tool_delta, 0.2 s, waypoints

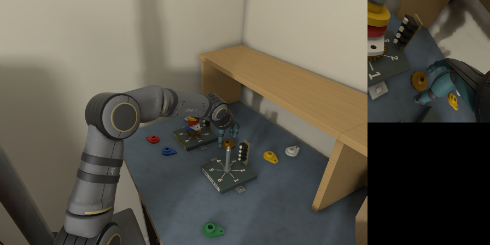R 130 549 706, 0 100 0, 66 0 75, 68, tips 13 -1 105, 20 79 106, 5 79 105. Base. Camera 584, -2 55 83, 100 4 0

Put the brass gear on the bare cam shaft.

R500501500500500497499t500500500i500500500m500500500 B500500500
